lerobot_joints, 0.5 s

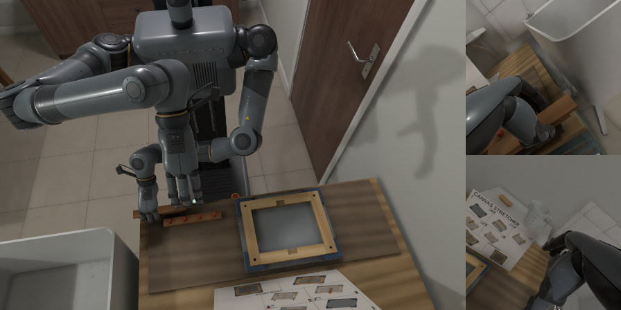R joints 96 51 -55 101 -106 97 -113, 506 4 490, 0 0 -100, 100 0 0, 96, tips 17 -13 122, 29 106 123, 6 107 125, -18 107 121. L joints 53 -2 -95 83 13 -85 113, 400 -217 52, 1 -7 -100, -100 -4 -1, 24, tips 17 -26 123, 25 -66 125, 6 -66 124, -14 -66 121. Torso joints 684. Base. Camera 808 78 1065, -52 3 -85, 10 99 -3
{"right_j1.pos": 96.5, "right_j2.pos": 51.2, "right_j3.pos": -55.2, "right_j4.pos": 100.6, "right_j5.pos": -106.0, "right_j6.pos": 97.3, "right_j7.pos": -113.1, "right_grip.pos": 100, "right_thumb_x.pos": 16.8, "right_thumb_y.pos": -12.7, "right_thumb_z.pos": 121.9, "right_index_x.pos": 29.1, "right_index_y.pos": 106.0, "right_index_z.pos": 123.5, "right_middle_x.pos": 5.6, "right_middle_y.pos": 107.0, "right_middle_z.pos": 124.6, "right_ring_x.pos": -18.0, "right_ring_y.pos": 106.8, "right_ring_z.pos": 121.1, "left_j1.pos": 52.9, "left_j2.pos": -1.6, "left_j3.pos": -94.9, "left_j4.pos": 83.1, "left_j5.pos": 13.3, "left_j6.pos": -85.2, "left_j7.pos": 112.6, "left_grip.pos": 25, "left_thumb_x.pos": 17.1, "left_thumb_y.pos": -25.7, "left_thumb_z.pos": 123.4, "left_index_x.pos": 25.2, "left_index_y.pos": -65.8, "left_index_z.pos": 124.7, "left_middle_x.pos": 5.6, "left_middle_y.pos": -66.0, "left_middle_z.pos": 124.2, "left_ring_x.pos": -14.2, "left_ring_y.pos": -65.7, "left_ring_z.pos": 121.1, "t1.pos": 684.2, "forward.pos": 0.0, "left.pos": 0.0, "turn_left.pos": 0.0}

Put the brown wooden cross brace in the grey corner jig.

{"right_j1.pos": 96.5, "right_j2.pos": 51.1, "right_j3.pos": -55.3, "right_j4.pos": 100.6, "right_j5.pos": -106.0, "right_j6.pos": 97.4, "right_j7.pos": -113.0, "right_grip.pos": 100, "right_thumb_x.pos": 16.8, "right_thumb_y.pos": -12.7, "right_thumb_z.pos": 121.9, "right_index_x.pos": 29.1, "right_index_y.pos": 105.9, "right_index_z.pos": 123.5, "right_middle_x.pos": 5.6, "right_middle_y.pos": 107.0, "right_middle_z.pos": 124.6, "right_ring_x.pos": -18.0, "right_ring_y.pos": 106.8, "right_ring_z.pos": 121.1, "left_j1.pos": 53.8, "left_j2.pos": -0.7, "left_j3.pos": -92.3, "left_j4.pos": 86.9, "left_j5.pos": 14.0, "left_j6.pos": -88.6, "left_j7.pos": 110.9, "left_grip.pos": 9, "left_thumb_x.pos": 21.1, "left_thumb_y.pos": -62.6, "left_thumb_z.pos": 108.3, "left_index_x.pos": 23.2, "left_index_y.pos": -45.0, "left_index_z.pos": 116.7, "left_middle_x.pos": 5.6, "left_middle_y.pos": -55.3, "left_middle_z.pos": 120.3, "left_ring_x.pos": -14.3, "left_ring_y.pos": -60.0, "left_ring_z.pos": 119.2, "t1.pos": 684.3, "forward.pos": 0.0, "left.pos": 0.0, "turn_left.pos": 0.0}
